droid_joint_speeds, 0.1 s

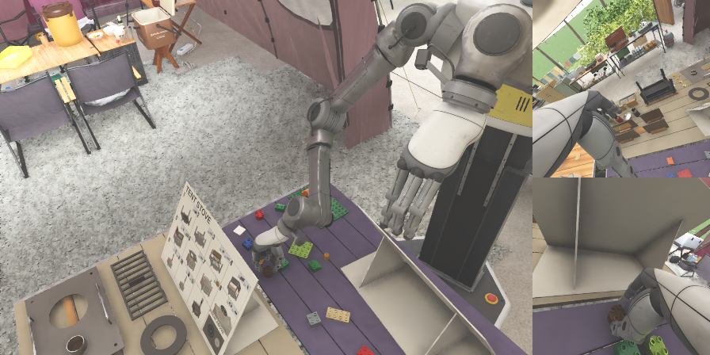R joints 17 37 -50 81 -4 -62 114, 616 -349 29, 20 14 -97, 62 -79 1, 14, tips 15 29 134, 17 70 135, 7 47 71, -11 44 63. L joints 91 45 -59 110 67 -97 80, 660 45 623, 0 0 -100, -100 0 0, 104, tips 9 10 133, 25 -112 135, 7 -113 135, -11 -113 131. Torso joints 841. Base. Camera 1090 192 1057, -51 -54 -67, -68 73 -7

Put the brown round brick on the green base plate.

[-0.36, 0.23, 0.16, 0.81, -0.07, -0.46, 0.02, 1.00, 0.000, 0.000, 0.000, 0.000, 0.000, 0.000, 0.000, 0.000, -0.010, 0.000, 0.000, 0.000, 0.00, 0.00, 0.00, 0.01, 0.00, 0.00, 0.01, 0.00, 0.000, 0.000, 0.000, 0.000, 0.000, 0.000, 0.000, 0.000, 0.000, 0.000, 0.000, 0.000, 0.000, 0.000, 0.000, 0.00]
